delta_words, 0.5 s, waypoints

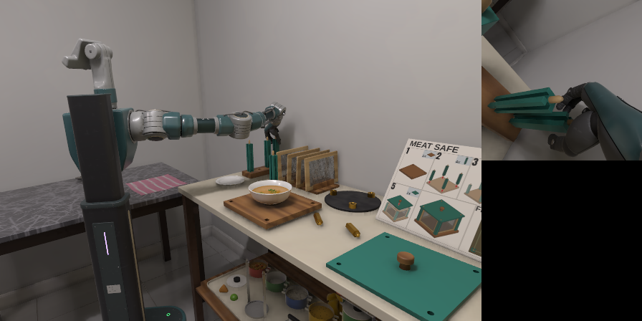R 176 315 1663, 37 90 24, -56 0 83, 42, tips 15 18 125, 24 76 125, 6 76 125, -10 40 66, -21 39 60. Base. Camera 476, -1 24 97, 100 5 0

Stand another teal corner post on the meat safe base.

R close 10t500506500i500496500m500495500r500500500l500500500 B500500500
